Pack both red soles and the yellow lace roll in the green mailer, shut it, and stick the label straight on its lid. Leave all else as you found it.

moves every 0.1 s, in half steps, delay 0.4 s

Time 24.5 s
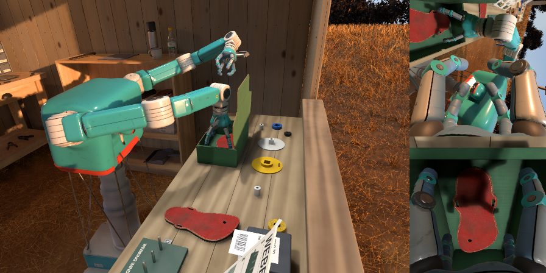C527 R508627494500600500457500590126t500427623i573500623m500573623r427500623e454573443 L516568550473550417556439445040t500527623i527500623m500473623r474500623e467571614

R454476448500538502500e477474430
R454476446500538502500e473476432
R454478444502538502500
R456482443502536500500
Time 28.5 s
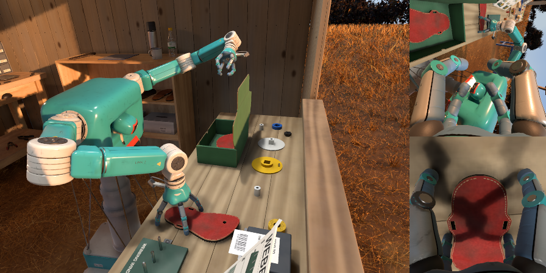C527 R469650402500600501594500535121t500433624i567500623m500567624r433500624e408573370 L516568550473550417556439445040t500527623i527500623m500473623r474500623e467571614

Rt500505500i487500501
Rt500506500i493500500
Rt500506500i502500500
Rt500506500
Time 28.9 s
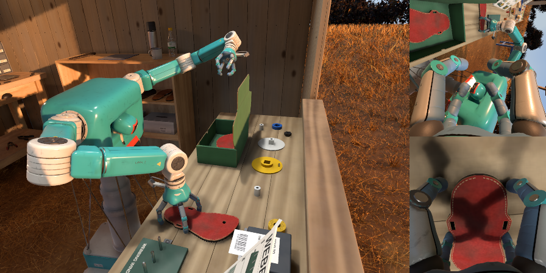C527 R469650402500600501594500535109t500443624i553500623m500567623r434500623e408573370 L516568550473550417556439445040t500527623i527500623m500473623r474500623e467571614

Rr501500500
Rt500496500i493500500m500493502r507500502
Rt500505500i477500497m500477503r523500503
Rt500516498i465500492m500462501r537500501
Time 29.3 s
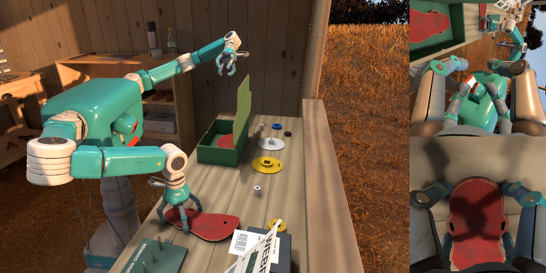C527 R469649402500600501594500535104t500450623i550500623m500568623r432500623e408573370 L516568550473550417556439445040t500527623i527500623m500473623r474500623e467571614

Rt500520498i464500490m500460499r541500500
hold
Ri467500491
hold
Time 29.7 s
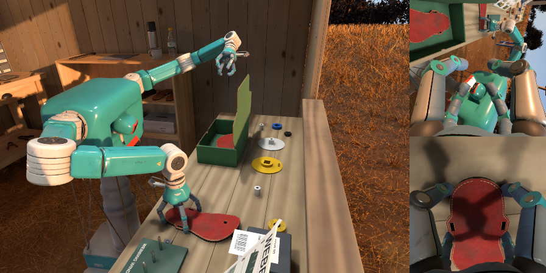C527 R469649402500600501594500535097t500452623i546500623m500563624r435500624e408573370 L516568550473550417556439445040t500527623i527500623m500473623r474500623e467571614

Rm500466498
hold
hold
R496470504m500470499
R495440508500496500500
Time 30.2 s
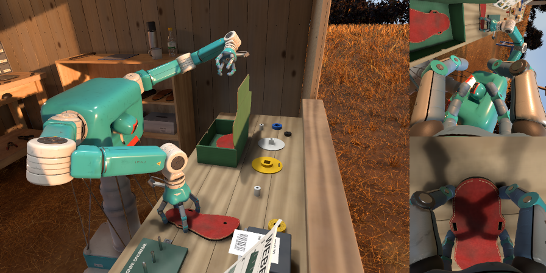C527 R469649402500600500594500535089t500454624i543500623m500557625r440500625e408573370 L516568550473550417556439445040t500527623i527500623m500473623r474500623e467571614

R492422521498486500500
R487420539496476500500t500517497i472499492m500473499r533499499
R482426553496470500500i472499492r533498498
R479436561496466502500i472498492r533498498
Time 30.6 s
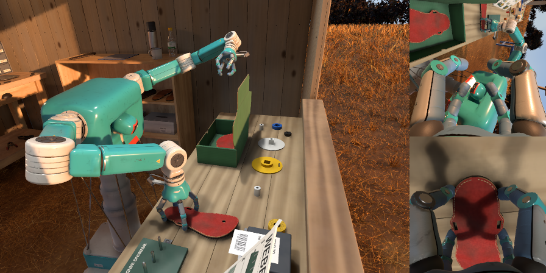C527 R469643403500600500593500536087t500454624i541500623m500555626r441500625e407571370 L516568550473550418556439445040t500527623i527500623m500473623r474500623e467571614

R481442563496462502500i472498492r533498498
R483442565496462500500i472498492r533497498
R487446565496462500500i472497492r533497498e528472524
R491452566496462500500i472497492r533497498e534472529
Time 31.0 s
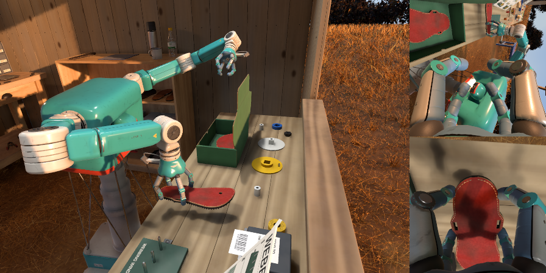C527 R466628414500600498583502555086t500455624i541500623m500554626r441500625e408566372 L516568550473550417556439445040t500527623i527500623m500473623r474500623e467571614

R501460568498462500500i472497492r532496498e542480533
R511468569498464500500i472497492r532496498e549486538
R519476572500464500500i472496492r532496498e553490542
R527482572500462500500i472496492r532495498e557494548
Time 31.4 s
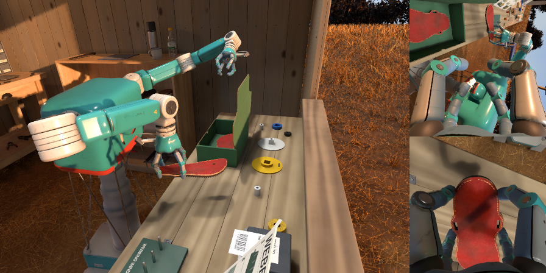C527 R463617428501600494563504577085t500455624i541500623m500554626r442500625e415560377 L516568550473550417556439445040t500527623i527500623m500473623r474500623e467571614

R535490573500462500500i472496492r532495498e560500555
R543496575502462500500i472495492r532495498e560502561
R551502576502462500500i472495492m501474498r532494498
R557506576502462500500i472495492m501474498r532494498
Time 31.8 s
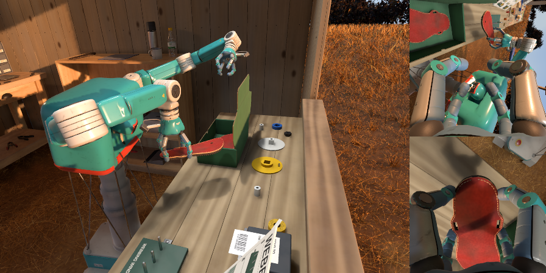C527 R467612444501600494539505592085t500455624i541500623m500554626r442500625e426558387 L516568550473550417556439445040t500527623i527500623m500473623r474500623e467571614

R560510577502464500500i472495492m501474498r532494498
R564514579504464500500i472495492r532494498
R564514579504462500500i472495492r532494498
R564514577502462500500i472494492m501475498r532494498
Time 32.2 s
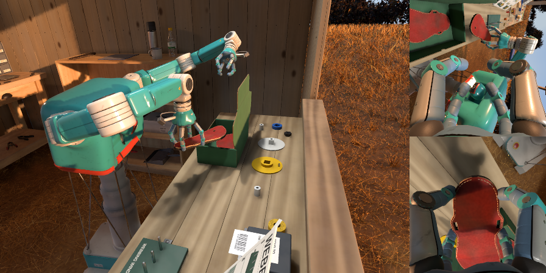C527 R478613460502600495510504599085t500455624i541500623m500554626r442500625e440559401 L516568550474550417556439445040t500527623i527500623m500473623r474500623e467571614

R564516577502462500500i472494492r531493498e533524595
R564516577504462500500i472494492r531493498e528522604
R561512573504466500500i472494493m501476499r531493499e518522606
R553510564502470500500i472494492m501476499r531493498
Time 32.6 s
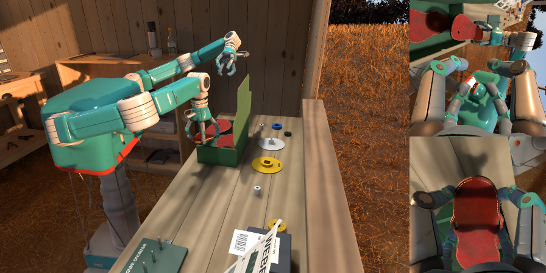C527 R493617478501600498482502598085t500455624i541500623m500554626r442500625e450565420 L516568550474550418556439445040t500527623i527500623m500473623r474500623e467571614

R531504538502482498500t500517497i472494492m501476499r531493498
Ri472494492m501477499r531493498
Ri472493492m501477499r531492498
R500496498i472493492m501477499r531492498
